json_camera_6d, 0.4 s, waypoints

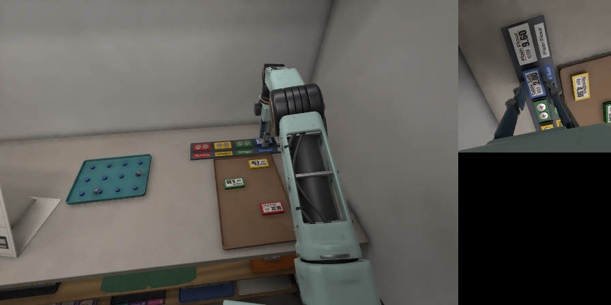R 147 -60 914, 1 71 70, 12 70 -71, 39. Base. Camera 640, 0 -71 -70
{"arm": {"position": [0.147, -0.060, 0.914], "rotation": [0.993, -0.088, 0.082, 0.120, 0.696, -0.708], "gripper": 0.039}, "base": [0.000, 0.000, 0.000]}

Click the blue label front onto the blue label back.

{"arm": {"position": [0.147, -0.053, 0.921], "rotation": [0.993, -0.086, 0.083, 0.119, 0.690, -0.713], "gripper": 0.030}, "base": [0.000, 0.000, 0.000]}
